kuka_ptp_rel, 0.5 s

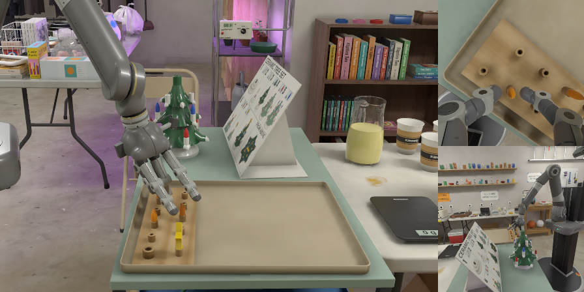R joints -18 18 -46 135 41 31 -1, 463 -150 46, 26 1 -97, 24 -97 5, 26, tips 0 -26 176, 30 125 157, 0 24 178, -30 122 159. Torso joints 673. Base. Camera 193 -1164 555, 36 86 -36, 93 -38 2

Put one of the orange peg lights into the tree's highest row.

GRIP(0.0)
SET_thumb({thumb_x 0.0, thumb_y 7.1, thumb_z 0.0})
SET_middle({middle_x 0.0, middle_y -8.6, middle_z 0.1})
